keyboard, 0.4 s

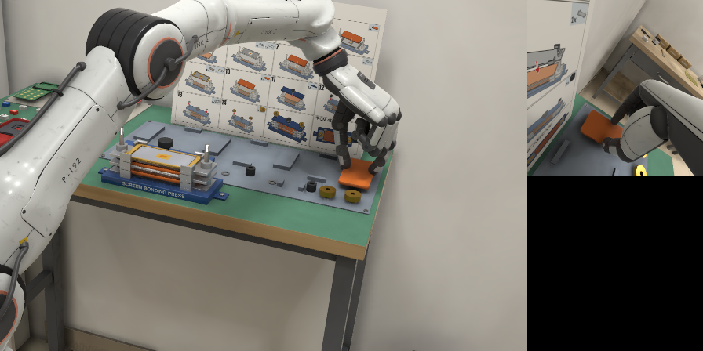R 229 489 1120, 0 100 0, 96 0 -28, 18, tips 21 38 177, 22 92 179, 9 63 90, -14 60 80, -31 59 72. Base. Camera 523, 4 43 90, 100 -9 0

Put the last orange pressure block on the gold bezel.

> a10 r44 s3 q6 x15
